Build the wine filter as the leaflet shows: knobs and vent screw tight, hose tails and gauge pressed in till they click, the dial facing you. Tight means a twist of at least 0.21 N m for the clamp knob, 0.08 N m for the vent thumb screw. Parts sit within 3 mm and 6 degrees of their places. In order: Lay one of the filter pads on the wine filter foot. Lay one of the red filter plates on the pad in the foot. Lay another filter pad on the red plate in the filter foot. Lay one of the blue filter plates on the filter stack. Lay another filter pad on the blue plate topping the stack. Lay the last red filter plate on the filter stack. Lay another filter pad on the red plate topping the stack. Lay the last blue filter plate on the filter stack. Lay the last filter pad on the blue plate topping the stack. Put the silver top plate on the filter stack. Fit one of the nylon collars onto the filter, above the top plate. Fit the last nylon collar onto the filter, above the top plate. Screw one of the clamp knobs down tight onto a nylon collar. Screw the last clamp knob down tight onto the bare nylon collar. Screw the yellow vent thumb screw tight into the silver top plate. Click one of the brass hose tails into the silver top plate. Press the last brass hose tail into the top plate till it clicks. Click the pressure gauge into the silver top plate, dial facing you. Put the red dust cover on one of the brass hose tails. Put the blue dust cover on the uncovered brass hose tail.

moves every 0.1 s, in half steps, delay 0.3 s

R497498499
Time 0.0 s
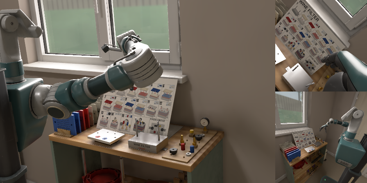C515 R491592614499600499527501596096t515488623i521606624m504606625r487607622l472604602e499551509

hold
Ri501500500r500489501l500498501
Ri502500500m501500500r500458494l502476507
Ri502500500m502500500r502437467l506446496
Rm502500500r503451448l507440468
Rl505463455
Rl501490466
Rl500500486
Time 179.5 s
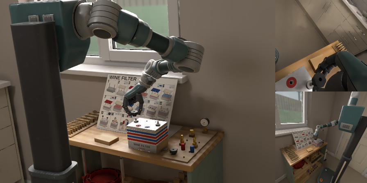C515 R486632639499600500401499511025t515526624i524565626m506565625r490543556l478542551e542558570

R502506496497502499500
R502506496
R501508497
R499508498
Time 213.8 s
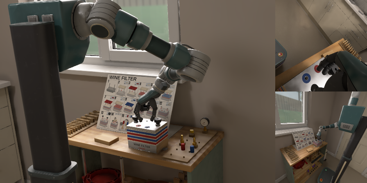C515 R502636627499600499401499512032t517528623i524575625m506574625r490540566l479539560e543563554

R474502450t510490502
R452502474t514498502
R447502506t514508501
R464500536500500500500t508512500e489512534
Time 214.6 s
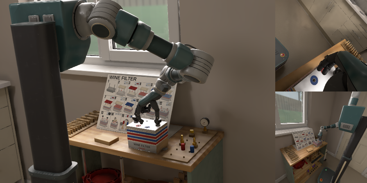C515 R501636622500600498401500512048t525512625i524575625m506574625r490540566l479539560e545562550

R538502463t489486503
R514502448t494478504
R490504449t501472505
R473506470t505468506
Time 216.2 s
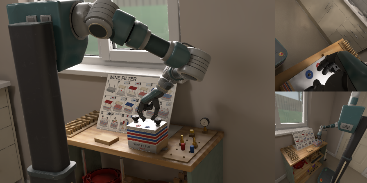C515 R504635623498600499401499512024t518536621i524575625m506574625r490540566l479539560e545561550

R489498545t501524502
R513496534t499531502
R527496518t494535500
R525498491t494535498
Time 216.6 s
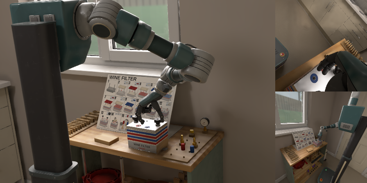C515 R503637622500600499401500512071t516489622i524575625m506574625r490540566l479539560e545562550

R517498465t499529496
R494498451t502521496
R469498453t508516497
R448498472t514516498
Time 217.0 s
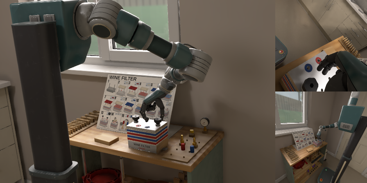C515 R508637627500600499401500512045t512515624i524575625m506574625r490540566l479539560e544562553

R439498495t518522498
R449498524t518530497
R474496548t506532496
R520500542t499503500
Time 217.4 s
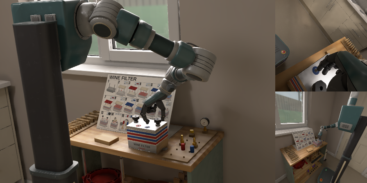C515 R508637621501600500401501512052t504508623i524575625m506574625r490540566l479539560e546561547

R546502515t495487503
R544500483t494483503
R536500460t496482503e516480470
R531506460t501479504
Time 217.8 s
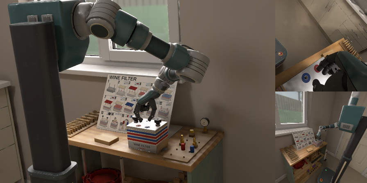C515 R502637628500600499401500512024t521536621i524575625m506574625r490540566l479539560e543564554

R530508469t510479504
R513504484t511489501
Rt503501500
Rt500506499
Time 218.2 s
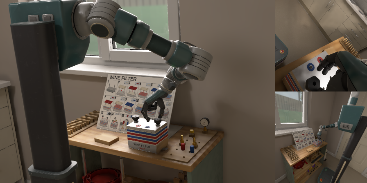C515 R510637625500600500401500511039t507521623i524575625m506574625r490540566l479539560e545561550

Rt498507500
hold
hold
R487496499
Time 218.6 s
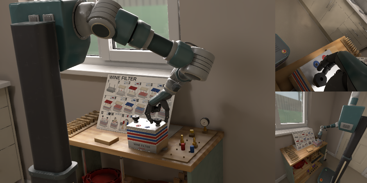C515 R513637623500600499401500512045t516515625i524575625m506574625r490540566l479539560e546561549

R474494498
R464496485
R459498474
R451498484t502506499
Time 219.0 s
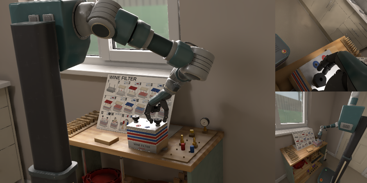C515 R512637623500600499401500512041t515519625i524575625m506574625r490540566l479539560e546561549

R449498510t502510499
R466498536t499511499
R492498550t496509499
R525500541t493504499
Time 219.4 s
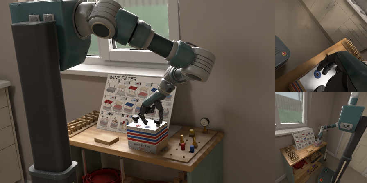C515 R505637619500600499401500512049t516511625i524575625m506574625r490540566l479539560e546561547

R545502518t493498500
R546502486t495493501
R534502461t498489502
R504502447t503487502
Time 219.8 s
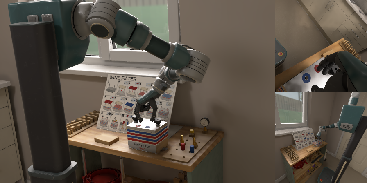C515 R502636627500600499401500512032t517528623i524575625m506574625r490540566l479539560e543563554

R476500449t510489502
R452500471t515497502e503498493
R446502502t519507502
R458502527t520516502
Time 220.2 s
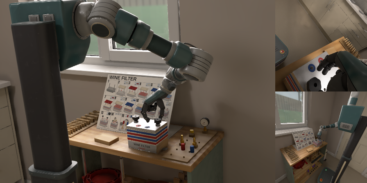C515 R509636624500600500401500512043t501517623i524575625m506574625r490540566l479539560e545561549

R475502538t517525501
R496502531t512532499
R517500515t504538498
R522500490t501540496
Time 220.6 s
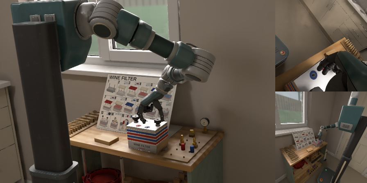C515 R504636623501600499401501512065t513495624i524575625m506574625r490540566l479539560e545562550

R515500468t498537495
R490500459t497531494
R464500459t497527494
R445498481
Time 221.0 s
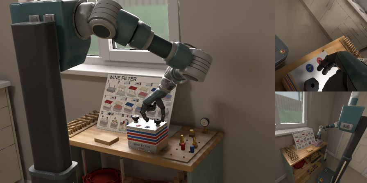C515 R509636626501600499401501512050t526510624i524575625m506574625r490540566l479539560e544562552

R448496512t495515496
R473500535t496489504
R498502544t496480506
R525500534t497480504
